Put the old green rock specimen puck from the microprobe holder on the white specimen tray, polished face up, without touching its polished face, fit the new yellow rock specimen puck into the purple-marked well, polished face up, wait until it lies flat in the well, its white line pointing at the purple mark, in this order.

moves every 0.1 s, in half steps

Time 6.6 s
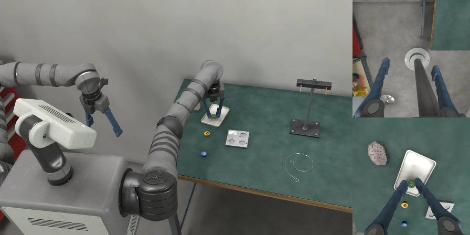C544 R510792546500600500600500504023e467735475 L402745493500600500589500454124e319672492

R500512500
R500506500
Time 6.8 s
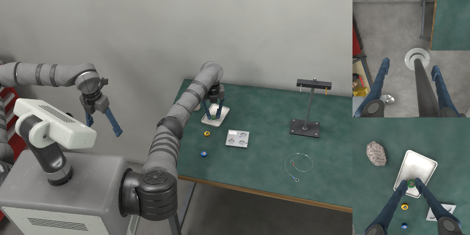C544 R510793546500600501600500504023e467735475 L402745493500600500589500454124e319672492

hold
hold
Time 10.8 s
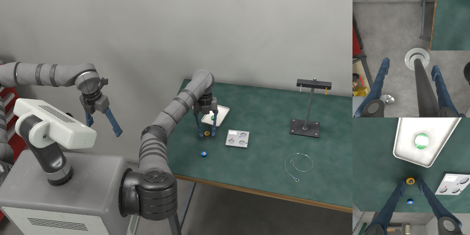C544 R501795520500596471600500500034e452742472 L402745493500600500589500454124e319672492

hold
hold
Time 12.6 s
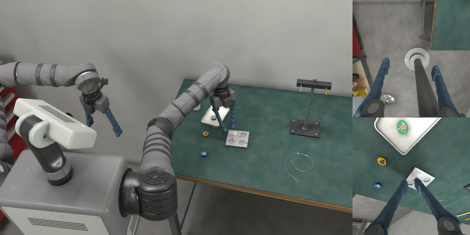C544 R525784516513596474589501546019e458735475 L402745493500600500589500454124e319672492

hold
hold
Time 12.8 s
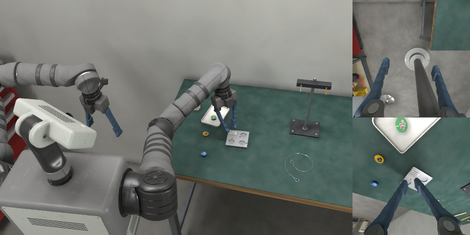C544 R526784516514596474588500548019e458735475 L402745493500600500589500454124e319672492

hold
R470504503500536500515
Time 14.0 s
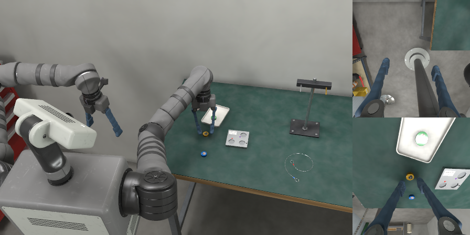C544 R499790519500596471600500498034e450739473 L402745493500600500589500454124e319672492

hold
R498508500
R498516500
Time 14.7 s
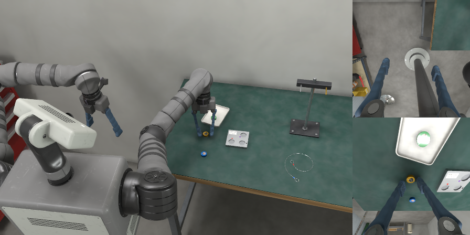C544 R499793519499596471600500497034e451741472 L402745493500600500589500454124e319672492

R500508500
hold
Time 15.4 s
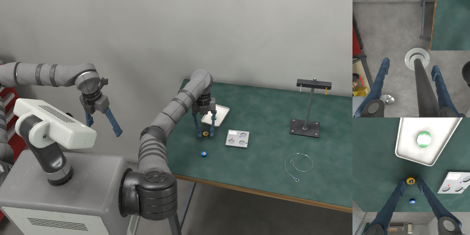C544 R499795519499596471600500497034e451742472 L402745493500600500589500454124e319672492

hold
R500500500
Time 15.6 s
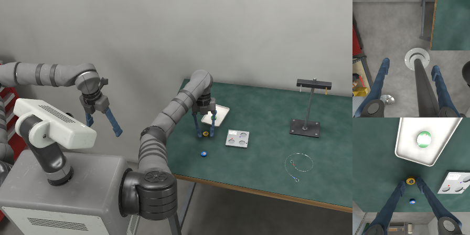C544 R499795519499596471600500497029e451742471 L402745493500600500589500454124e319672492

hold
hold
R500498500
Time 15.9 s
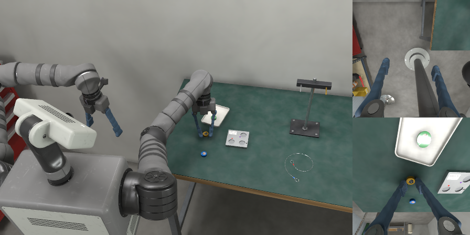C544 R499795519499596471600500497024e451742471 L402745493500600500589500454124e319672492

R500492500500500502495
R500484500
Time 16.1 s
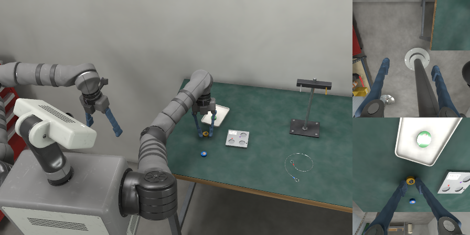C544 R499795519499596471600500497024e451742472 L402745493500600500589500454124e319672492

R500470500
R502458500500498500500
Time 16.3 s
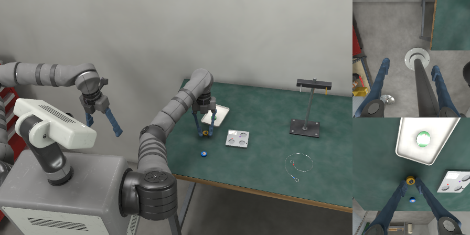C544 R499793519498596471600501497024e450741472 L402745493500600500589500454124e319672492

R518452497500486498500
R542452494500470498500
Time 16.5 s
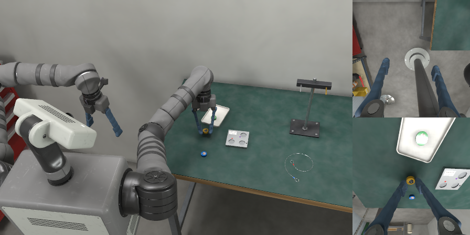C544 R500789519499596471600500499024e449738473 L402745493500600500589500454124e319672492

R579464488498444500500
R613474485498422500500
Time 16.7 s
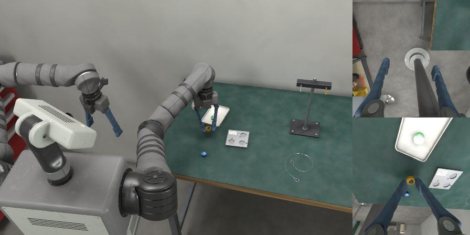C544 R505785519503596471599500511024e450736474 L402745493500600500589500454124e319672492

R643486482500402500500
R657494482502392498500
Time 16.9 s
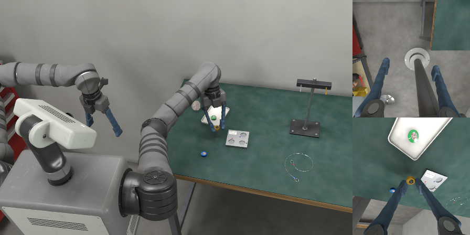C544 R515784517509596472593501536024e454735475 L402745493500600500589500454124e319672492

R647506483502396498500
R629516486502408498500
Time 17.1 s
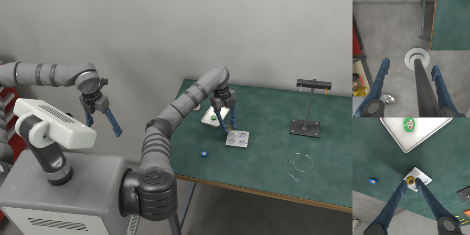C544 R528784515517596477578501563024e457736474 L402745493500600500589500454124e319672492

R596528491502430498500
R566532494502452498500
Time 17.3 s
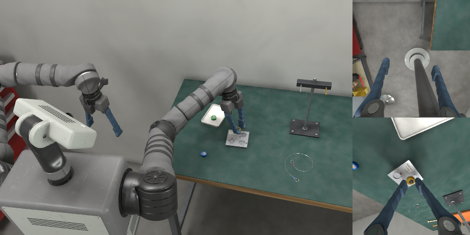C544 R537786514522596482561501579024e460738474 L402745493500600500589500454124e319672492

R536532497502474498500
R516526500
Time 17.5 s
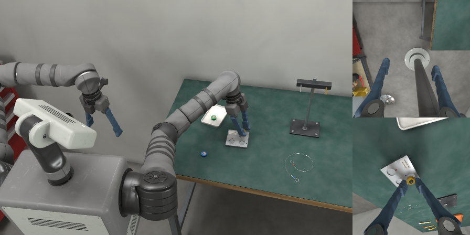C544 R541788514524596484553501585024e462740473 L402745493500600500589500454124e319672492

R506518499
hold
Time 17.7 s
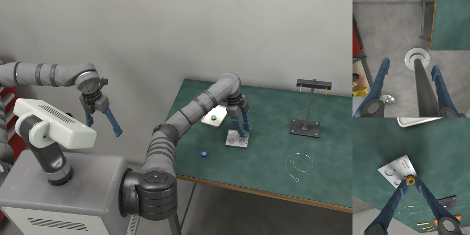C544 R542790514525596485552500585024e462742472 L402745493500600500589500454124e319672492

hold
R500500500
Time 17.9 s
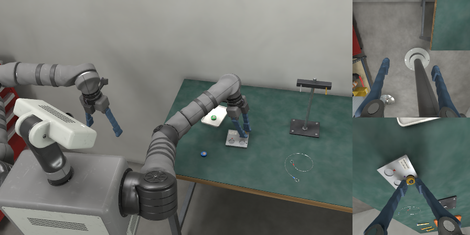C544 R542790514525596485552500585024e462742472 L402745493500600500589500454124e319672492

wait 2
R498502500
R498506500
R500508500
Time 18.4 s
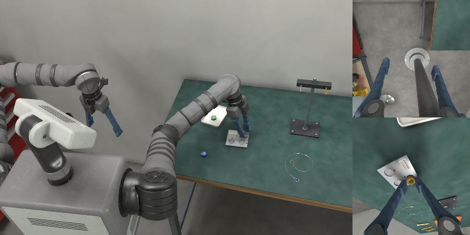C544 R542791514525596485552500585024e462742472 L402745493500600500589500454124e319672492

R500508500
R500506500
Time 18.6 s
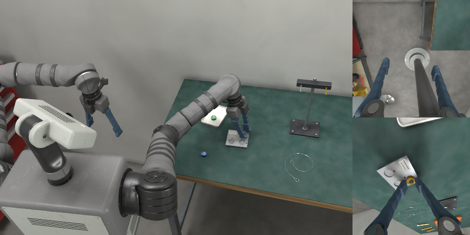C544 R542791514525596485552500585024e462743472 L402745493500600500589500454124e319672492

R500506500
hold
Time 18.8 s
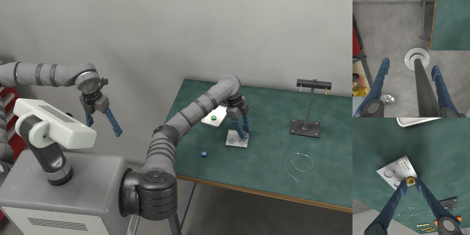C544 R542792514525596485552500585024e462743472 L402745493500600500589500454124e319672492

R500504500
hold
hold
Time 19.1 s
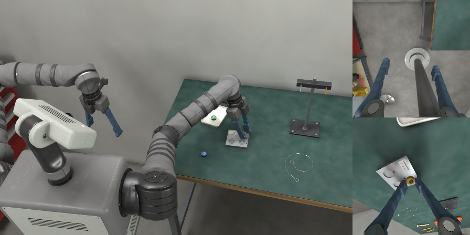C544 R542792514525596485552500585024e462743472 L402745493500600500589500454124e319672492

R500504500500500498510
hold
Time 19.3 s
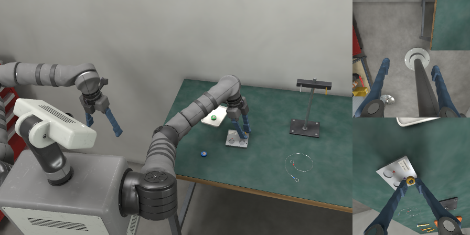C544 R542792514525596485552500585024e462743472 L402745493500600500589500454124e319672492

hold
hold
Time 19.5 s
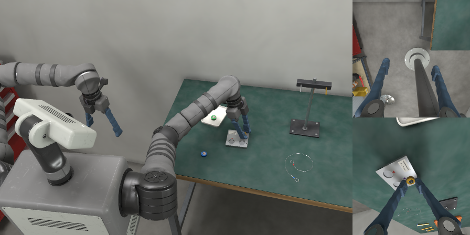C544 R542792514525595485552500585024e462743472 L402745493500600500589500454124e319672492

hold
hold
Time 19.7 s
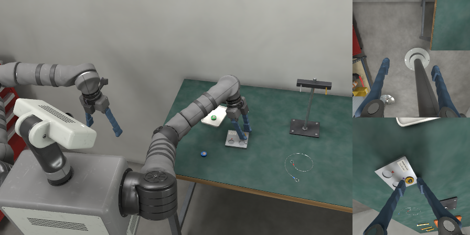C544 R542792514525595485552500585034e462743472 L402745493500600500589500454124e319672492

R500498500
R500490500
R500474500
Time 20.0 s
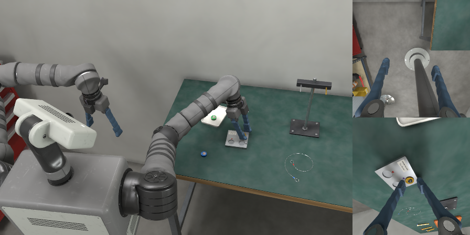C544 R542792514525596485552500585034e462743472 L402745493500600500589500454124e319672492

R500456500
R495438495500500502500
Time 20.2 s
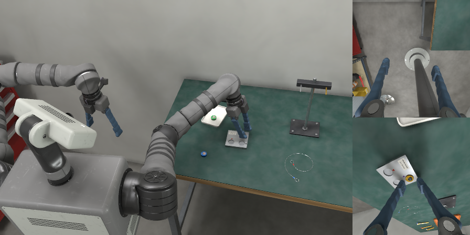C544 R542789514525596485552500585034e461742473 L402745493500600500589500454124e319672492

R489422483503500504500
R479414467503500508536
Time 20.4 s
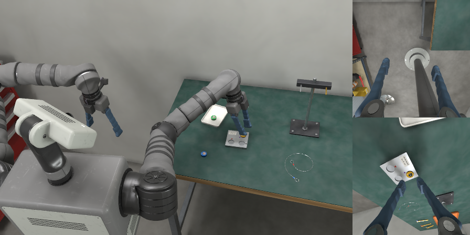C544 R541783513525596485552500585034e460738474 L402745493500600500589500454124e319672492

R470412452505500509500
R463420441506500511500
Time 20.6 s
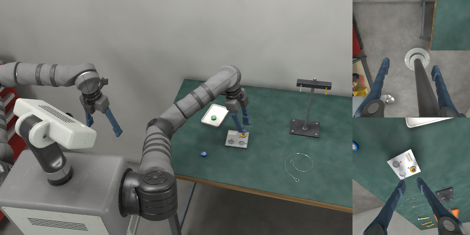C544 R539776510523597487552499585034e456734475 L402745493500600500589500454124e319672492

R459430433504502512500
R462446437504502512500
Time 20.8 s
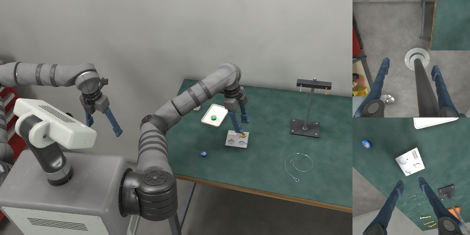C544 R536769504520597490552499585057e452730476 L402745493500600500589500454124e319672492

R470464448e470476501
R478480465501500506500e484496498
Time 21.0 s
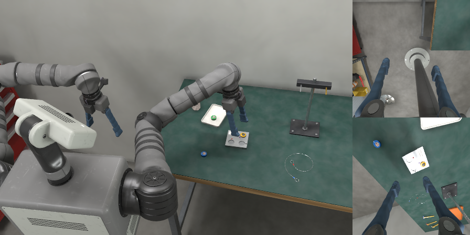C544 R533766500517598491552499585070e448727476 L402745493500600500589500454124e319672492

hold
hold
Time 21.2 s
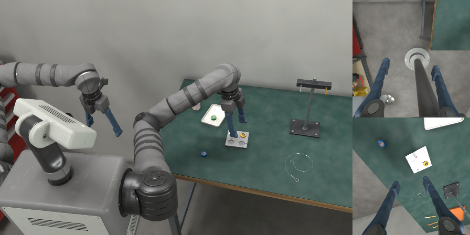C544 R532765498516598491552499585070e447728476 L402745493500600500589500454124e319672492

hold
hold
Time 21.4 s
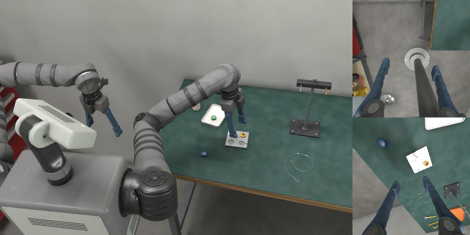C544 R532765497516598491552499585070e447728476 L402745493500600500589500454124e319672492

hold
hold
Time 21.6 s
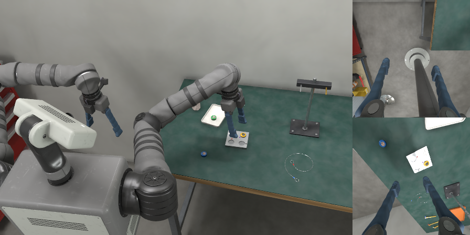C544 R532765497516598491552500585070e447728476 L402745493500600500589500454124e319672492

hold
hold
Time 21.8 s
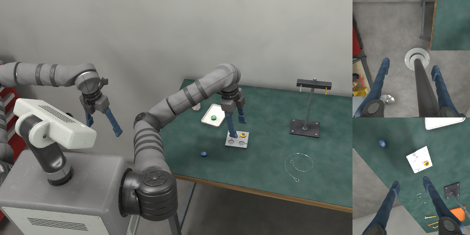C544 R532765497516598491552500585070e447728476 L402745493500600500589500454124e319672492

hold
hold
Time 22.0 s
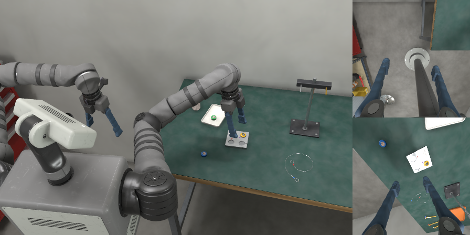C544 R532765497516598491552500585070e447728476 L402745493500600500589500454124e319672492

hold
hold
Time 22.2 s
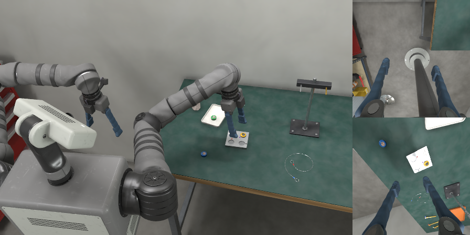C544 R532765497516598491552500585070e447728476 L402745493500600500589500454124e319672492

hold
hold
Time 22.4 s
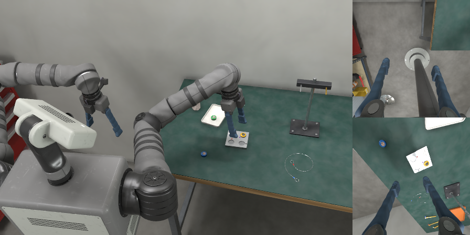C544 R532765497516598491552500585070e447728476 L402745493500600500589500454124e319672492

hold
hold
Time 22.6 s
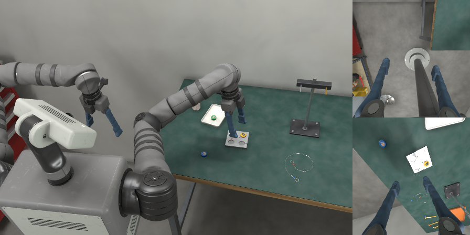C544 R532765497516598491552500585070e447728476 L402745493500600500589500454124e319672492

done
